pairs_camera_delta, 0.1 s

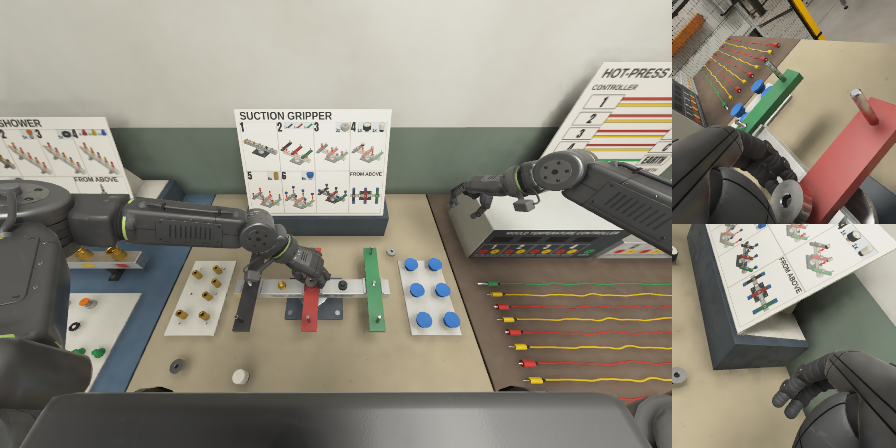R 327 -39 571, 0 62 79, -64 -60 47, 40, tips 13 13 105, 20 65 106, 5 65 105, -9 34 55, -18 33 50. L -63 143 561, -1 60 80, -98 -16 10, 29, tips 14 -20 104, 21 -62 105, 5 -61 105, -8 -33 49, -18 -33 44. Base. Head 0 52. Camera 649, 0 -61 -79

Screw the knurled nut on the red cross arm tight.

R: position x=+1 y=+0 z=+1 rotation rx=-0.1 ry=+0.0 rz=+0.0 thumb thumb_x=+0 thumb_y=+0 thumb_z=+0 index index_x=+0 index_y=+0 index_z=+0 middle middle_x=+0 middle_y=+0 middle_z=+0 ring ring_x=+0 ring_y=+0 ring_z=+0 little little_x=+0 little_y=+0 little_z=+0 | L: position x=+2 y=+1 z=-2 rotation rx=-0.4 ry=-18.1 rz=-25.0 grip=+2 thumb thumb_x=+0 thumb_y=+2 thumb_z=+0 index index_x=+0 index_y=+0 index_z=+0 middle middle_x=+0 middle_y=+0 middle_z=+0 ring ring_x=+0 ring_y=+0 ring_z=+0 little little_x=+0 little_y=+0 little_z=+0 | base forward=+0 left=+0 turn_left=+0.0 | head pan=+0.1 tilt=-0.1
